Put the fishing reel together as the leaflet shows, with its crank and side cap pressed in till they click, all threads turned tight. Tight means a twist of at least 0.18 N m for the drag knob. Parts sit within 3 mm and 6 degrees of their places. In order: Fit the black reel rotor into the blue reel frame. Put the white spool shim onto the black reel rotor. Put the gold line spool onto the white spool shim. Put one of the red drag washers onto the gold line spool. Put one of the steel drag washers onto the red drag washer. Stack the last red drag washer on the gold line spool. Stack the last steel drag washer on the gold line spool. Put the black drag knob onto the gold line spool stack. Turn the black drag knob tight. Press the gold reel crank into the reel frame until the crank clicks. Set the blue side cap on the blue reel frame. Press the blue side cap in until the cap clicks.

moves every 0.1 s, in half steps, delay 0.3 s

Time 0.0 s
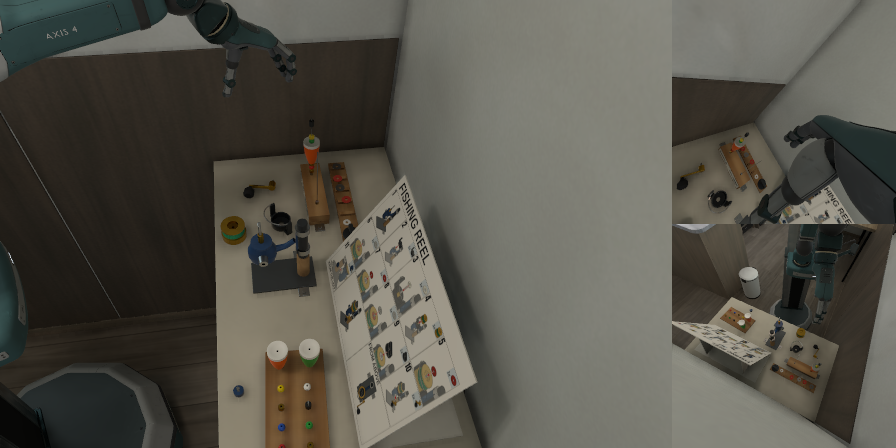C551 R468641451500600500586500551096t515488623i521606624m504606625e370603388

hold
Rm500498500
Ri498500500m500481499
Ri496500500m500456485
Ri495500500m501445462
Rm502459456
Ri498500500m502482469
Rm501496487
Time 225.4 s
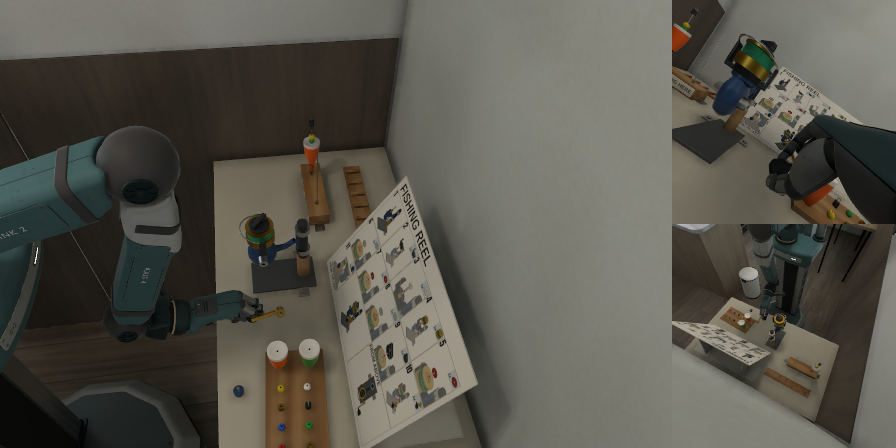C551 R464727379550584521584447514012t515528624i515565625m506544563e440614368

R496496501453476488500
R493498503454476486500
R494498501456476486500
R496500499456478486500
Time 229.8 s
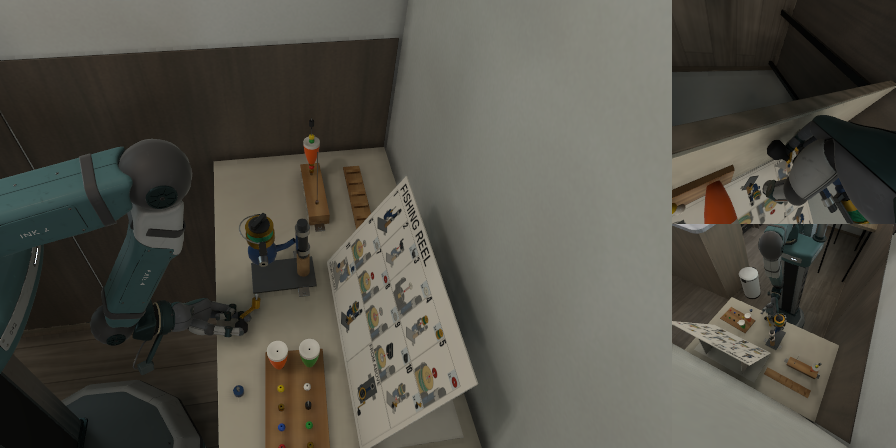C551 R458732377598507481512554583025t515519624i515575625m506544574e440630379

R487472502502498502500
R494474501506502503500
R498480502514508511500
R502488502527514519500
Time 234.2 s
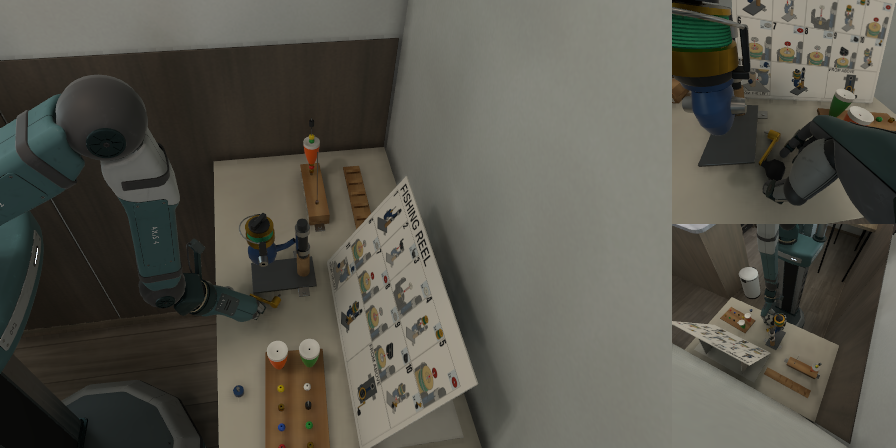C551 R459737391501587550593517467025t515519624i515574625m506544574e433600372

Rt500505500i500495500
hold
Ri500495500
Rt500504500i500495500
Rt500504500i500495500
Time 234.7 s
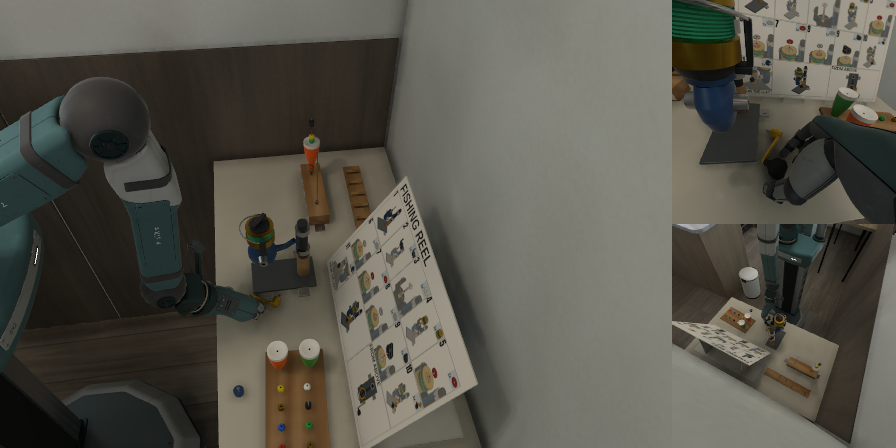C551 R459738391501587550593517468025t515519624i515574625m506544574e434600372

Rt500504500i500495500
Rt500504500i500495500
Rt500502499i500497499
Rt500506499i500493498m500500498
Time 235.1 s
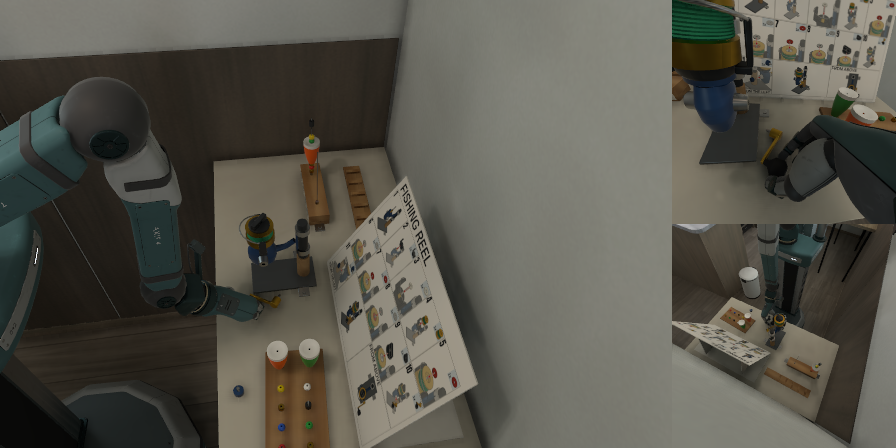C551 R459738391501587550593517468015t515526624i516567626m506544574e434600372

Rt501511497i502489496m500500497
Rm500500497
Rt501513497i502489497m500500497
Rt501512497m500500497
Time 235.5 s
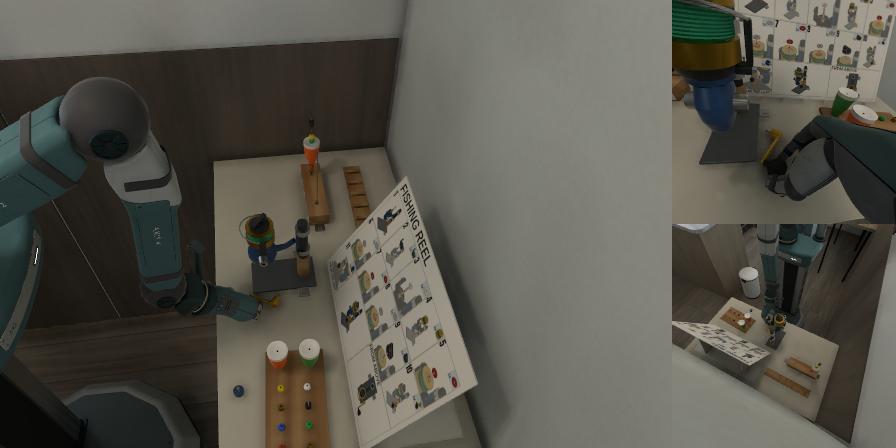C551 R459738391501587550593517468013t515526624i515565625m506544574e434600372

Rm500500497
R500500498498498500500i501488497m500500497
R501498496496496501500
R501498496491492503500m500500497
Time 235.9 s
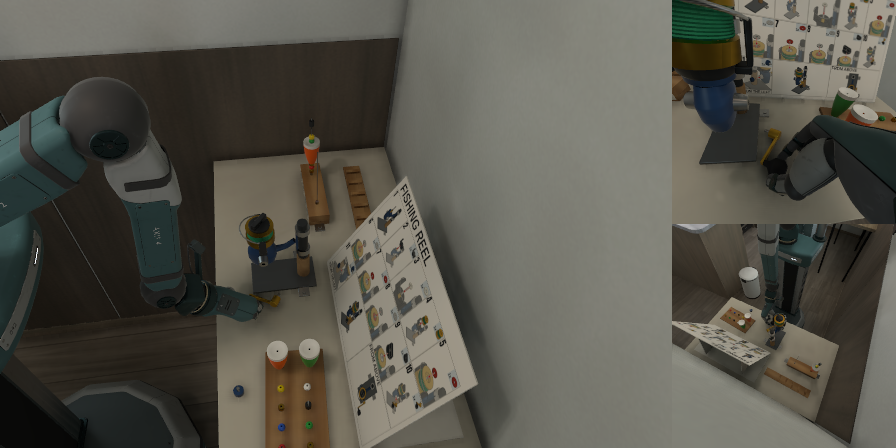C551 R459738391501587550593517468011t515528624i516564625m507544569e434600372

R501498494489488504500
R501498492487488504500m500500497
R502498490489488504500
R501498492489486502500
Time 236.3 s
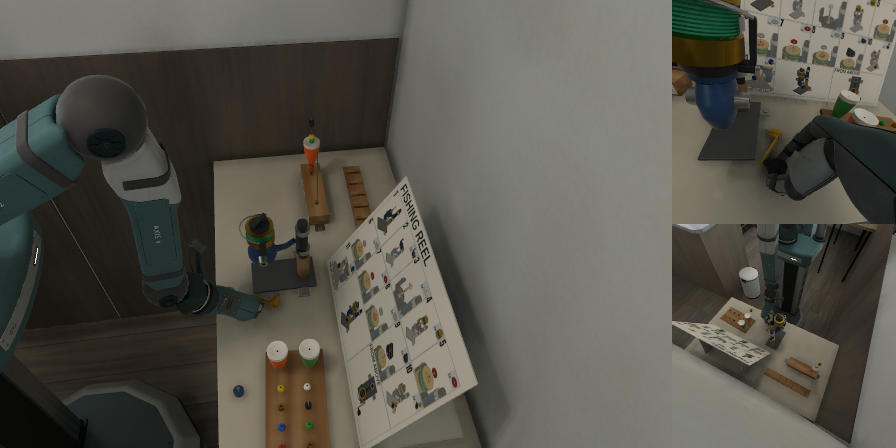C551 R459737390498589546594517471011t515528624i515564625m507544566e433599372

R501498492489486502500m500501499
R502500490489486502500
R502500490489486502500
R502498490489486502500
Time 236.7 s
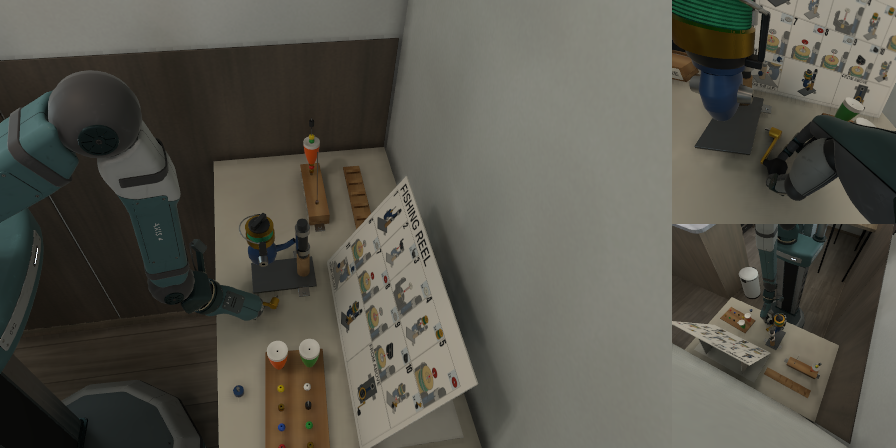C551 R459737388492592538596517478011t515528624i515564625m507544564e432597370

R500498490489486502500
R500500490489486502500
R500500488489486502500
R500500488490484500500
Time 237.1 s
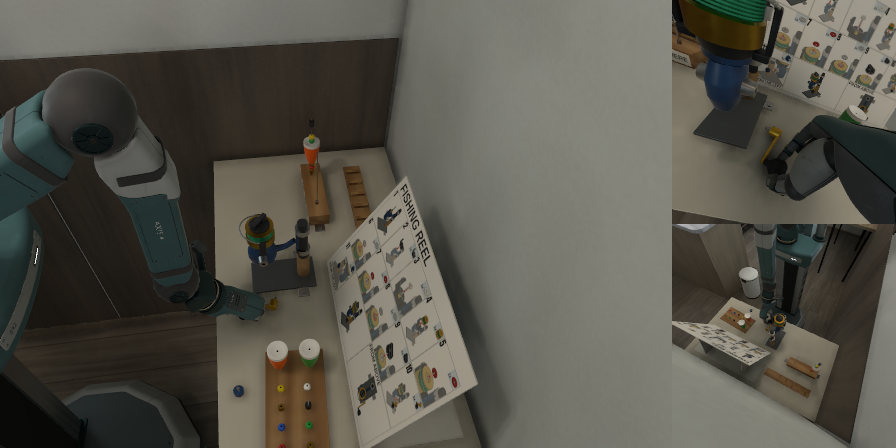C551 R459737386487595528598517488012t515528624i515564625m507545563e432595369

R500500490490484500500
R500500490490486500500
R500500490490486500500
R500500490490484500500
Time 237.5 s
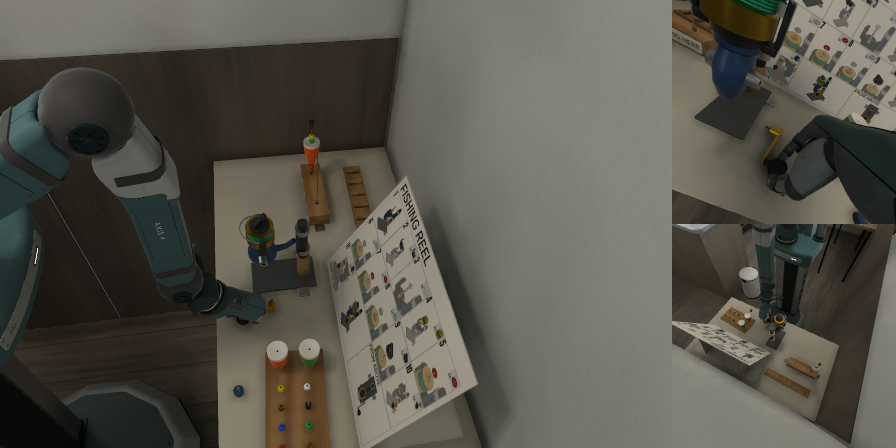C551 R459737383484597519599517498012t515528624i516564625m507545563e432594368

R502500488490484500500
R500500488492486501500
R500500488492486499500
R500500488490484498500
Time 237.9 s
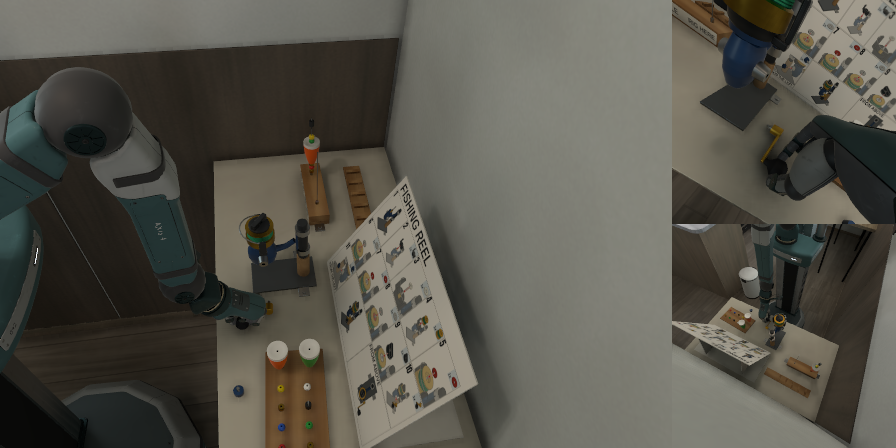C551 R459737381482598510598517509012t515528624i516564625m507545563e431594367

R500500488490484498500
R500500490492486499500
R500500490492488499500
R499500492494490499500
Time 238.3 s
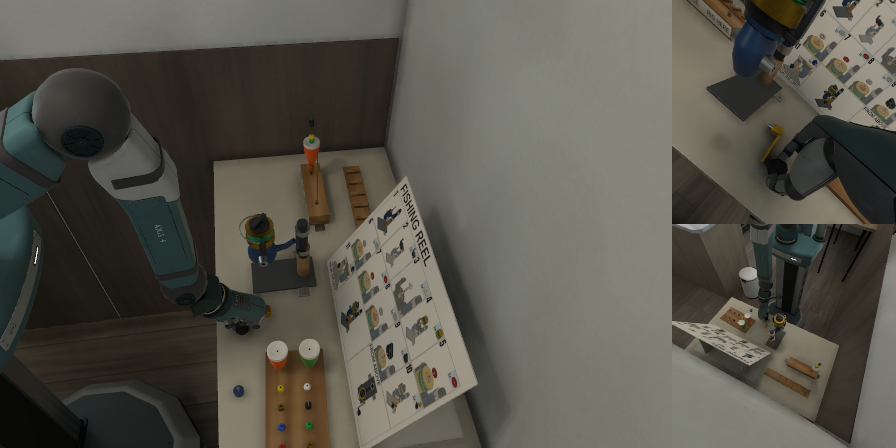C551 R459737378482598501597517519012t515528624i516564625m507545563e431593366

hold
hold
hold
R500500498502504500500
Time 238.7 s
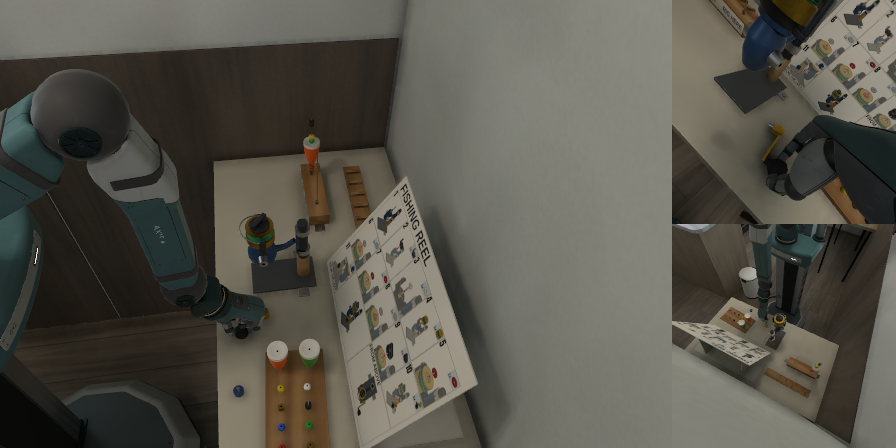C551 R459737376483598495595517526012t515528624i515564625m507545563e431593365

R500500498504506501500
R500500498504508501500
R500500498504508501500
R500500498504508501500
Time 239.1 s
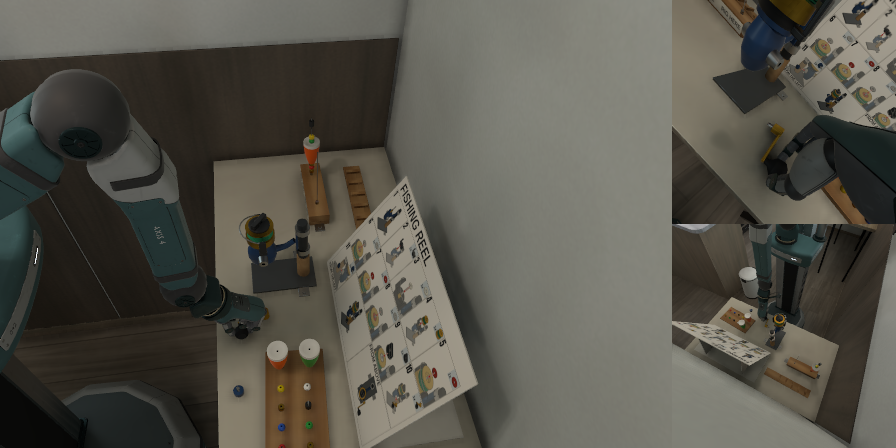C551 R459737376483599496595517524012t515528624i515564625m507545563e432593365

R500500498504508503500
R500500498504508503500
R500500498504508501500
R501500496504508501500
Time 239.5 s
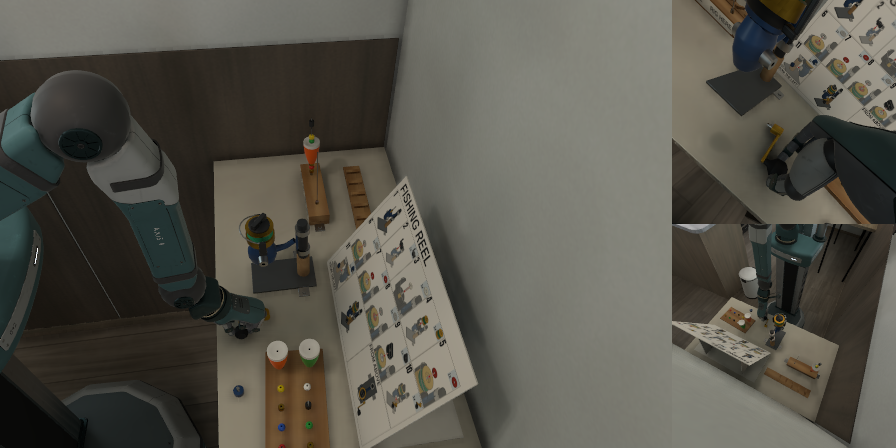C551 R459737376483598500597517519012t515528624i515564625m507545563e432593364

R501500496502506500500
hold
hold
Rt501509498i501492498
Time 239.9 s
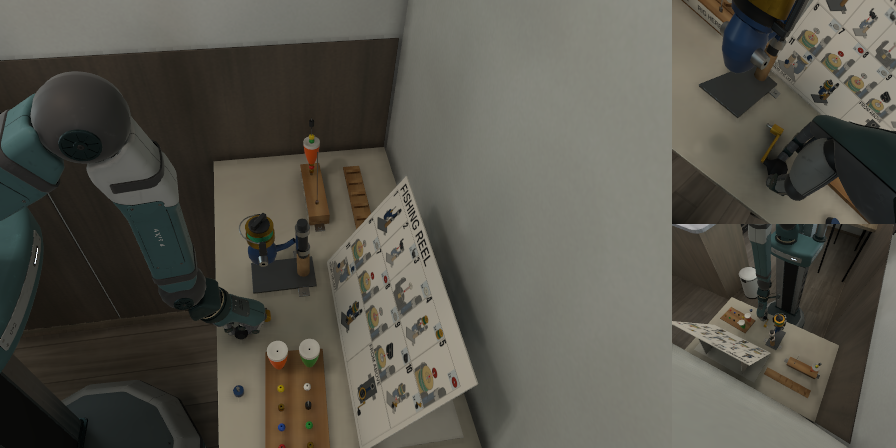C551 R459737376482598503597518513012t515528624i515564625m507545563e432593364

Rt500503499i500497499
Rt500499500i500501500
Rt500497500i500503500
Rt500495500i500505500
Rt500493500i500508500m500499505
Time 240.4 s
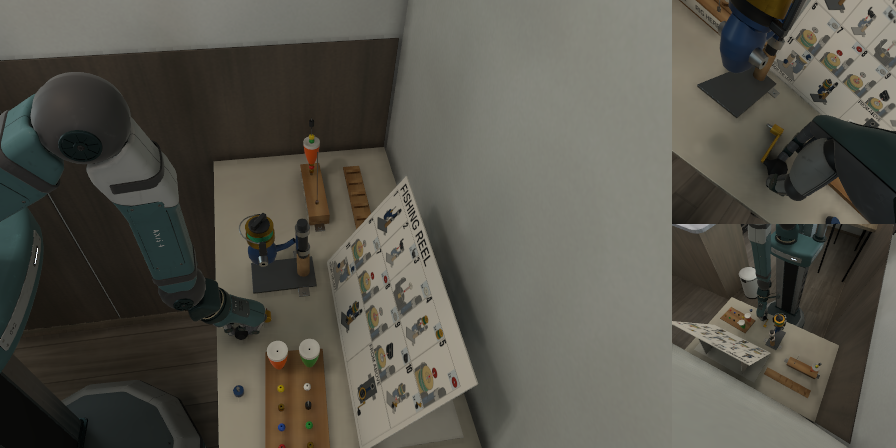C551 R459737375482598504598518513012t515527624i515564625m507545563e432593364

Rt500496500i500505500m500498507
Rt500499500m500498507
Rm500500506
hold
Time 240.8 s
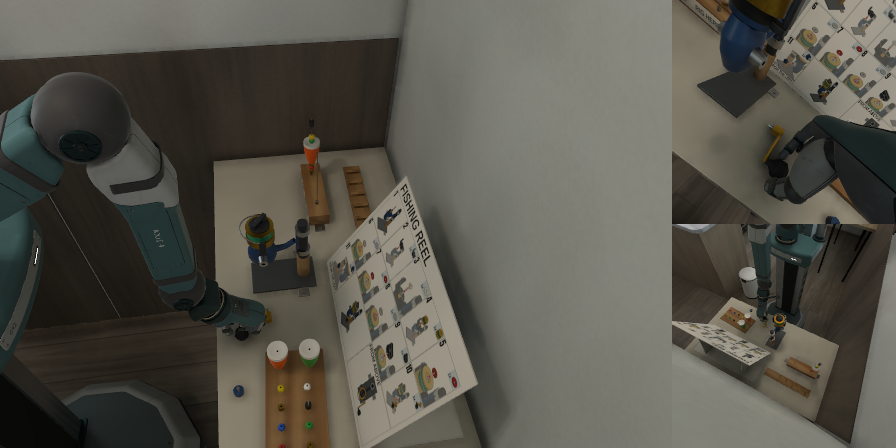C551 R459737375482598504598518513021t515521624i515571625m507544566e432593364

Rm499501503
R500494500
R502486500500502500500m500500501
R508472501502506498500
